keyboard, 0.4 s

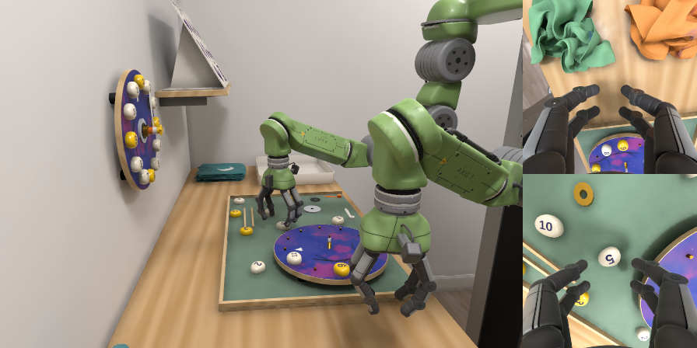R 42 411 932, 1 100 0, 78 -1 -63, 62, tips 18 -39 146, 18 39 147, -18 39 147, -18 -39 147. L 184 340 457, 0 100 0, -99 0 12, 29, tips 19 23 147, 18 -23 146, -18 -23 146, -18 22 146. Base. Camera 463, -1 29 96, 100 2 0

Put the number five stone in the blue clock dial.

R> d1 f3 L> x1
